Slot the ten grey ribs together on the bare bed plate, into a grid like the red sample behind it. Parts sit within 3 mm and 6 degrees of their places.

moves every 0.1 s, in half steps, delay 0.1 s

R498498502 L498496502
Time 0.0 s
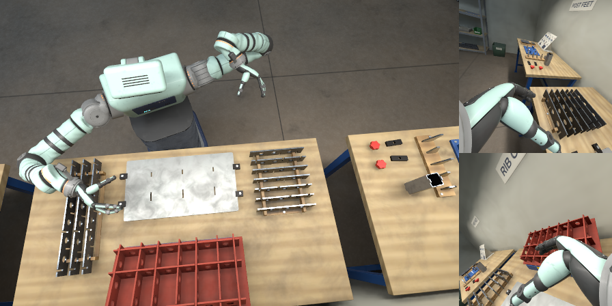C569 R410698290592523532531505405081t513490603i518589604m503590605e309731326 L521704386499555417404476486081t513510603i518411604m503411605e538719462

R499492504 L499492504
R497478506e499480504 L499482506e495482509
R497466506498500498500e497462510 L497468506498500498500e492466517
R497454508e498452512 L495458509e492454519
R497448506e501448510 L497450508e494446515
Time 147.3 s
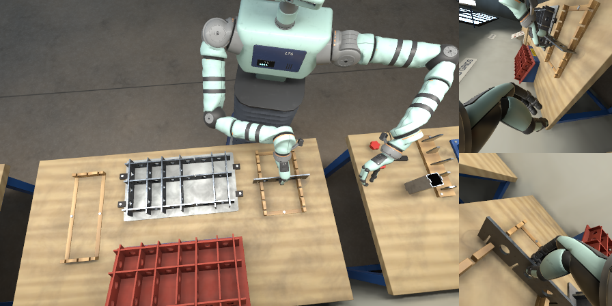C569 R554749317500600500509500400000t513534604i518546605m504547605e485721372 L625720306511582444594510533017t512476605i518446606m503446605e678667398

R499492504
R499488504
R498474502
R498454502
R494428503500498500500e488454469
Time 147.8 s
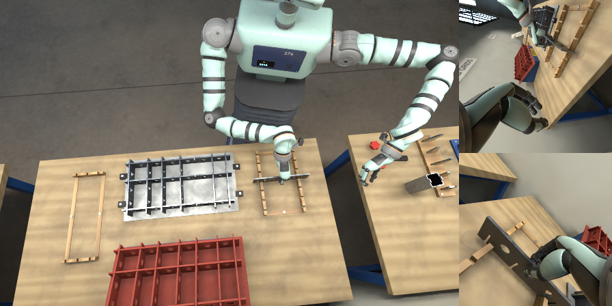C569 R554747317500600500509500400000t513533604i518546605m503546605e485721371 L625720306511582444594509533017t512476605i518446606m503446605e678667398

R486406504500494500500e474432457
R464410501500484500500e456446473
R441428499500474500500
R429454499500468500500
R425480500500464500500
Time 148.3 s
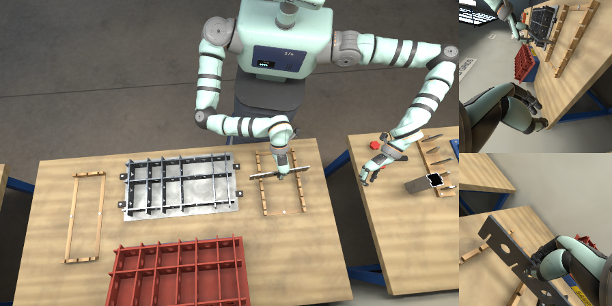C569 R549729317500600500518500402000t513533604i518546605m503546605e476709365 L625720306511582444594510533017t512476605i518446606m503446605e678667398

R423492500500462500500
R425494500500464500500
R429494499500464500500
R432494501500464500500
R429496499500464500500
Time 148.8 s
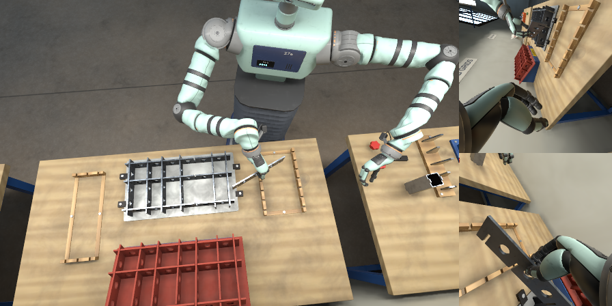C569 R527726316501600499553499415000t513533604i518546605m503546605e456710373 L625720306511582444594510533017t512476605i518446606m503446605e678667398

R429494499502464500500
R432494501500464500500
R432496501500464500500e474500519
R431494499500464502500
R431494499500464502500
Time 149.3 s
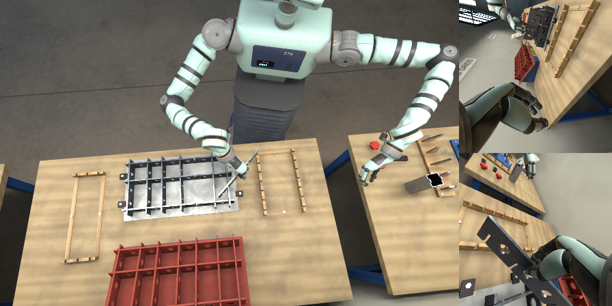C569 R508726316501600500579499439000t513533604i518546605m503546605e445710380 L625720306511582444594510533017t512476605i518446606m503446605e678667398

R431494499500464500500
R432496501500464500500
R430496501500464502500
R429494499500464502500
R429494499500464502500
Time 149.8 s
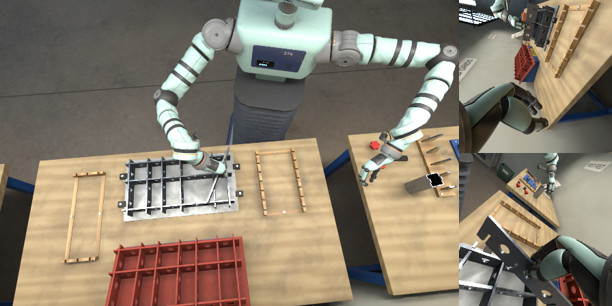C569 R489726315501600500595499470000t513533604i518546605m503546605e439706383 L625720306511582444594509533017t512476605i518446606m503446605e678667398

R430496501500464502500
R432500501500466502500
R436508500500470502500
R454514500500478502500
R474518501500488502500
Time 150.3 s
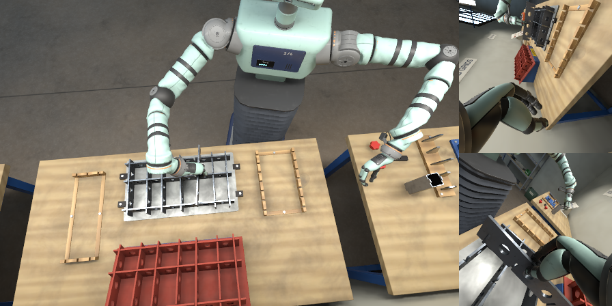C569 R469727314501600500600499503000t513533604i518546605m503546605e438700381 L625720306511582444594509533017t512476605i518446606m503446605e678667398

R490510503500494502500
hold
hold
hold
hold
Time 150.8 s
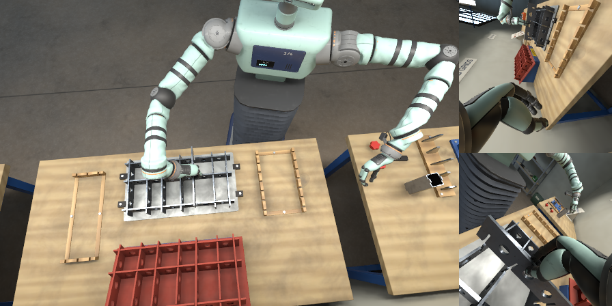C569 R466731314500600500600500509000t513533604i518546605m503546605e439700380 L625720306511582444594509533017t512476605i518446606m503446605e678667398

hold
hold
R502494502
hold
R501494504
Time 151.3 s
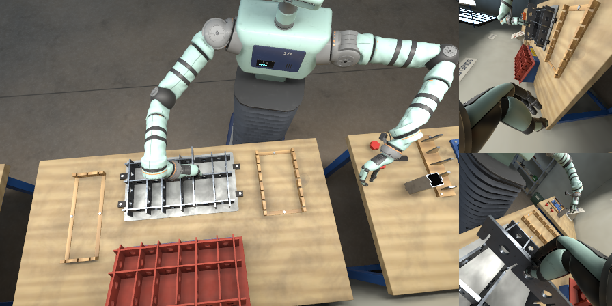C569 R466731314500600501600500509000t513533604i518546605m503546605e439700380 L625720306511582444594509533017t512476605i518446606m503446605e678667398

Rt502514495
R499504504
R498518502
R498526502
R498528502
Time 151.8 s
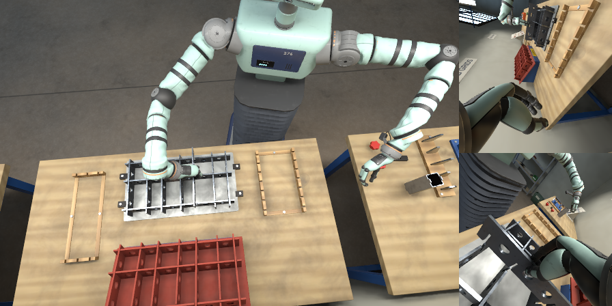C569 R466733314500600500600500509000t513533605i518546605m503546605e439702380 L625720306511582444594509533017t512476605i518446606m503446605e678667398

R500518502e514518498
R501504504e510510497
R501496504
hold
hold
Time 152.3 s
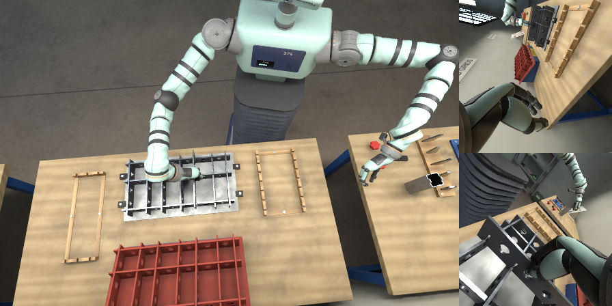C569 R466738314500600501600500509000t513533605i518546605m503546605e441705380 L625720306511582444594509533017t512476605i518446606m503446605e678667398

R501508504500498500500
R501520504
R501522504
R501516504
R501506504
